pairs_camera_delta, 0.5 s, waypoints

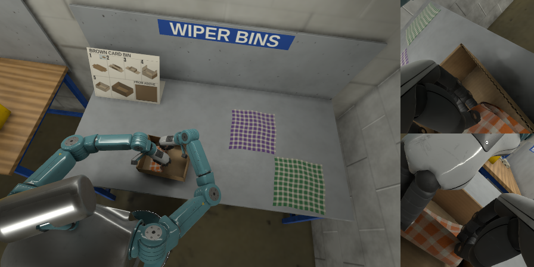R -185 80 1154, -16 42 89, -96 -26 -5, 0, tips 16 42 122, 21 56 125, 5 56 124. L -204 158 1115, -16 42 89, -97 -25 -6, 2, tips 16 -40 123, 20 -57 124, 4 -57 124. Base. Camera 1978, 5 -44 -90

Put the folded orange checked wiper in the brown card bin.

R: position x=+20 y=+17 z=+24 rotation rx=+0.3 ry=-1.1 rz=+0.6 thumb thumb_x=+1 thumb_y=+15 thumb_z=-6 index index_x=-1 index_y=-11 index_z=-4 middle middle_x=+0 middle_y=-5 middle_z=-2 | L: position x=+21 y=+17 z=+24 rotation rx=+0.6 ry=-0.9 rz=+0.5 grip=-2 thumb thumb_x=+1 thumb_y=-15 thumb_z=-6 index index_x=+0 index_y=+11 index_z=-4 middle middle_x=+0 middle_y=+4 middle_z=-2 | base forward=+0 left=+0 turn_left=+0.0
